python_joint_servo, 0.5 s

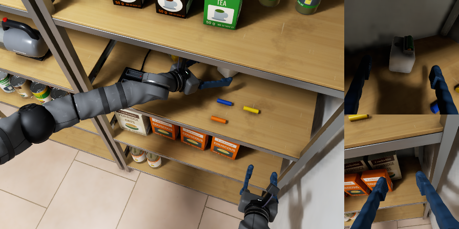R joints 46 55 -80 91 -3 -28 -87, 668 -301 778, 84 20 -50, 23 -97 0, 57. L joints 61 5 -65 46 23 -26 -132, 864 -9 903, 86 -33 -39, -36 -93 0, 116. Camera 280 -268 1722, 39 30 -87, 55 -83 -4
right.servo_j([0.809, 0.954, -1.404, 1.591, -0.054, -0.489, -1.515])
right.gripper.move(0.057)
left.servo_j([1.069, 0.089, -1.134, 0.800, 0.407, -0.462, -2.296])
left.gripper.move(0.116)

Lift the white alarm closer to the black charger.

left.servo_j([1.077, 0.050, -1.136, 0.722, 0.385, -0.421, -2.299])
left.gripper.move(0.082)
